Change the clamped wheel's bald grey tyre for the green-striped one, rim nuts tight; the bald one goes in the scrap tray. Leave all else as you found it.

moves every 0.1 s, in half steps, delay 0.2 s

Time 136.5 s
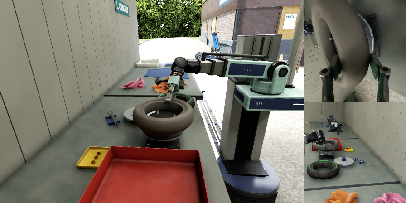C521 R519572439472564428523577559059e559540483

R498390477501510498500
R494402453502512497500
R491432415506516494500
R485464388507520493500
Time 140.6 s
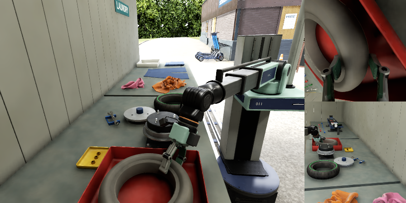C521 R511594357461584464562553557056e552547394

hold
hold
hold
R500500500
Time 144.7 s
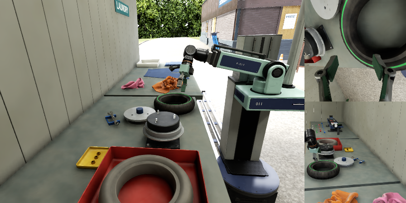C521 R541573493472583451541556572071e581531517

R521518636500492500500
R522522631500492500500
R518532615500494500500
R515540591
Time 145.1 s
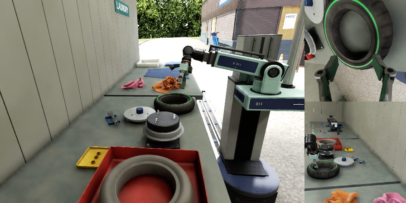C521 R545575519474582449537557573071e582533536

R509532556
R504520527
hold
hold
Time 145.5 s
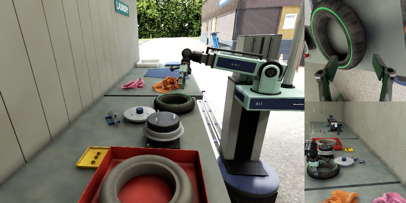C521 R548581533475582448535558574071e583537550

hold
R493518488
R488534478
R484548470
R483552467
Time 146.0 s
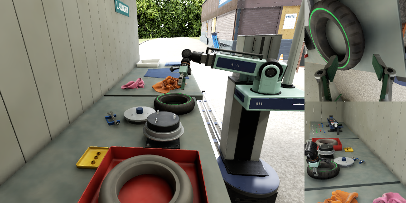C521 R547582533475582448535557574071e583538550

R485552469
R485550469
R488540475
R491530480
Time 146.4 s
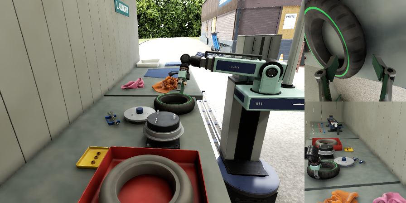C521 R545590528476582448535557574071e581545546

R495518490
hold
hold
hold
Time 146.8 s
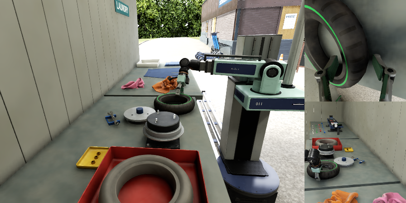C521 R543596524476582448535557574071e580549543

R500500500500500500460
R500500500500500500460
R500500500500500500460
R500500500500500500460
R500500500500500500490
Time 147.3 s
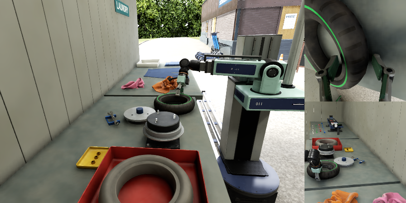C521 R543596524476582448535557574062e580550543

R500500500500500500490
R500500500500500500490
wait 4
R500488500
R500472500
R500448500
R500424500
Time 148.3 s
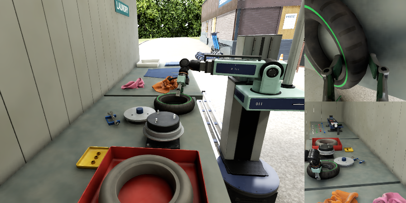C521 R543596524475582448536557574055e580550543

R500404500492502505500
R500388500493504503500
R498380489493506503500
R496382473495506504500
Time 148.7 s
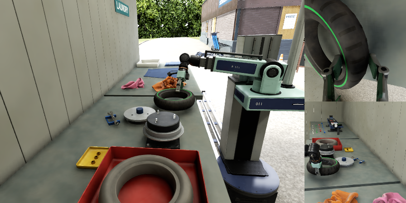C521 R543588524477584451536555575055e579541542

R489402440495506504500
R484426411493508503500
R479454386493508503500
R476472372493508503500
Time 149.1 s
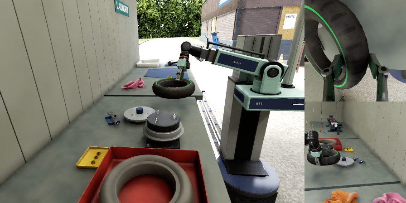C521 R542567520474584452539555574055e579526539

R475486367492506505500
R475492367492506505500
R475494367492506505500
R475494367492506505500
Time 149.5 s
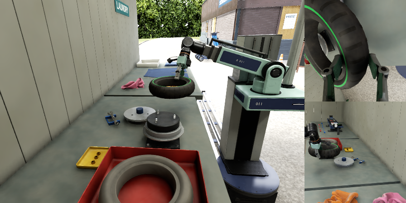C521 R539562504472584453543554572055e577522522

R474494364492506505500
R474494364492506505500
R474494364492506505500
R473494366492506505500
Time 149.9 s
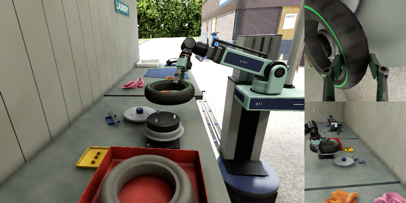C521 R534562481470584455546554570055e575522504

R473496366492506505500
R473496366
R474494371494504506500
R477494385495504504500
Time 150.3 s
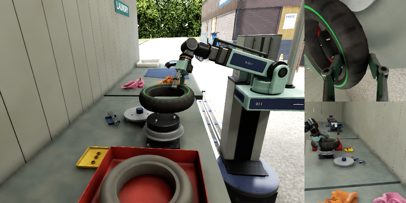C521 R530562459468584456549555568055e571521485

R485496421
R491496458
R497496486492500505500
hold
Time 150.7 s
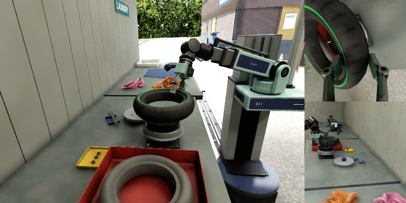C521 R526562437467584457551554567055e568521469

R500494500491500506500
hold
hold
R499496502494500506500
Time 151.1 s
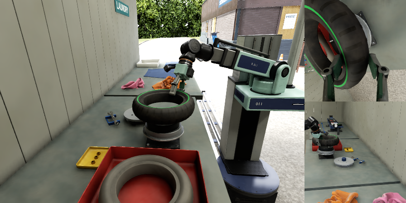C521 R525562435466583456551555566055e567521468

hold
R502496501494500506500
R502494501
hold
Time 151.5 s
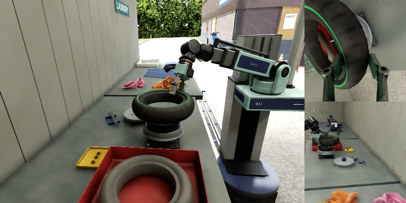C521 R525562435466583455550556565055e568522468

R502500501
R502512501492500505500
R502526501
R502538501
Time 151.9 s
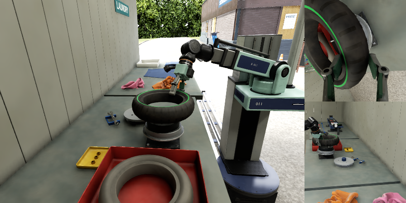C521 R525562435465582455550557565055e568522468

R502546501
R503548499
R503546499
R502544501
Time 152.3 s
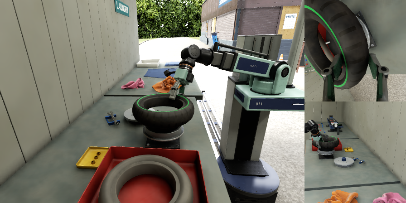C521 R525568435465582454550558565055e568527469

R502540501
R502536501
R500530500499500502500
R500526500500500500500
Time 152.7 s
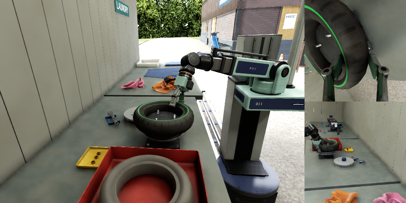C521 R525576435465582454550558565055e569534469

R498518499500500500500
hold
hold
hold
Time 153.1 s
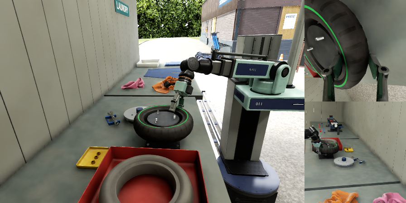C521 R525582435466583456551556566055e568538468

R502500501500500500513
hold
R501500498500500500500
hold
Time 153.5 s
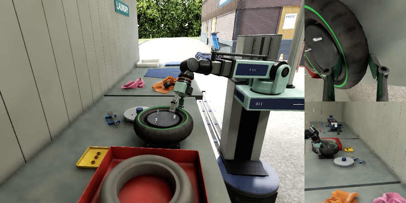C521 R525583435467584457551554566057e567538468

hold
hold
hold
hold
R506484509
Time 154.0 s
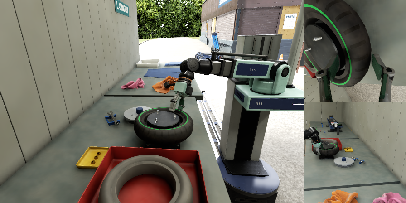C521 R525583435467584456551555566068e567538467

R512466518
R521444530498504499500
R523432539495512497492
R509436549483538486500
R486448558472568477500
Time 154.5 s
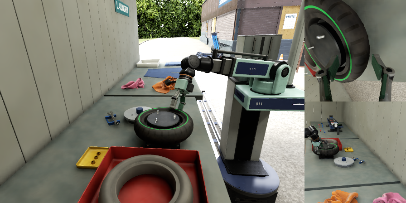C521 R527578437467584456551555566068e569535469

R456476564461590468500
R430500567456602464500
R413520568455606463500
R406526568455608463500
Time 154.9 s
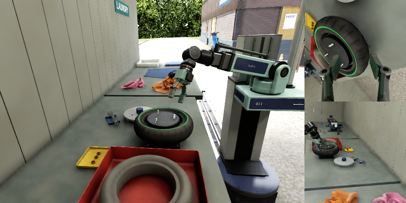C521 R526569446462582457574555539060e571528477

R406528568455608463500
R406528568455608463500
R403528568455608463500
R402528570456604464500
